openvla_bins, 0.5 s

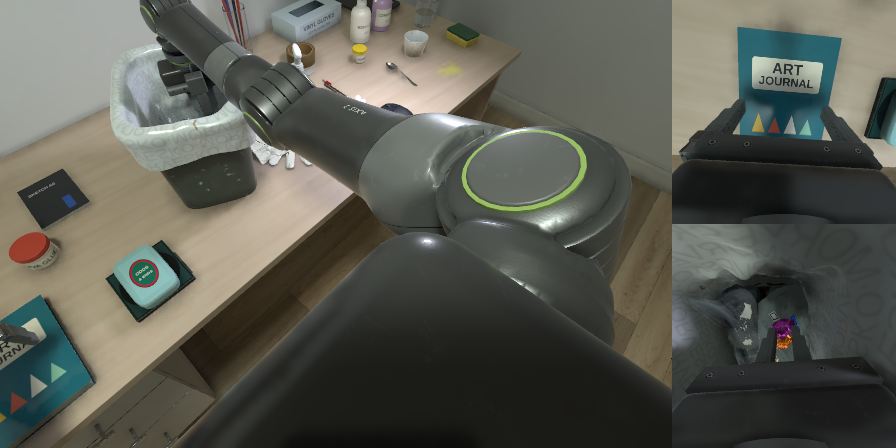R -276 -243 740, -1 50 86, 92 -33 20, 21. L -531 219 521, -18 40 90, 69 -60 40, 110. Camera 627, 0 -56 -83

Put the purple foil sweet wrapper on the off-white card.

129 141 150 127 117 111 41 128 128 128 128 128 128 255
